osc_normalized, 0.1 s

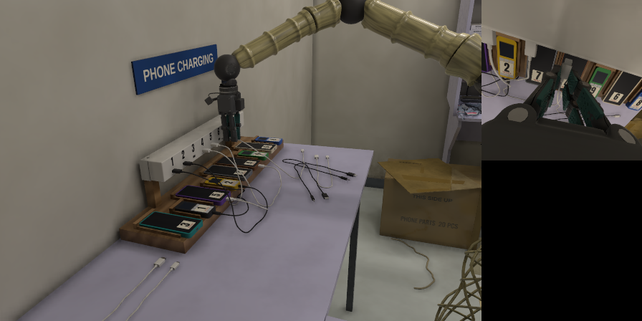R 847 -470 959, -1 1 -100, -47 -88 0, 15. Base. Camera 901 799 1356, -6 -93 -36, -100 8 -5

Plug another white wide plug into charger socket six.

[0.015, -0.007, -0.002, -0.002, -0.005, 0.001, 0.99, 0.000, 0.000, 0.000]
